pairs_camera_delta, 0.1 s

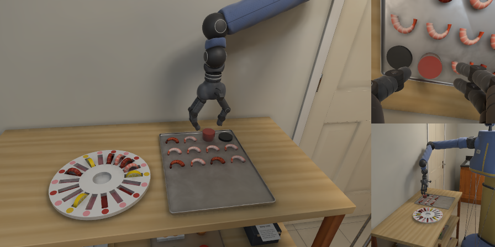R 90 -4 990, -4 87 49, -96 10 -26, 75, tips 0 -49 177, 15 48 178, -15 48 178. Base. Camera 567, 3 -87 -49

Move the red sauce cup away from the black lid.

position x=+7 y=+4 z=+7 rotation rx=-0.5 ry=+5.6 rz=+2.7 grip=+1 thumb thumb_x=+0 thumb_y=-1 thumb_z=+0 index index_x=+0 index_y=+0 index_z=+0 middle middle_x=+0 middle_y=+1 middle_z=+0 | base forward=+0 left=+0 turn_left=+0.0
